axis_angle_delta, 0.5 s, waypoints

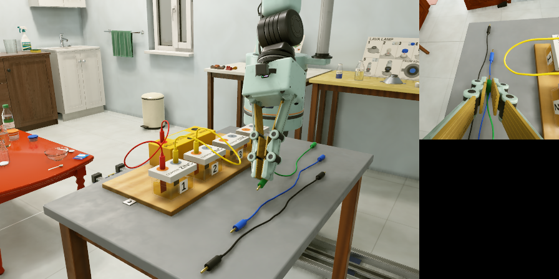R 935 428 80, 53 19 -83, -2 -97 -23, 11. Camera 1572 746 388, -77 -55 -32, -59 81 0

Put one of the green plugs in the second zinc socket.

position: -4.9 -8.2 4.5; rotation: 0.43 0.72 -0.54 34.8; gripper: 0.0
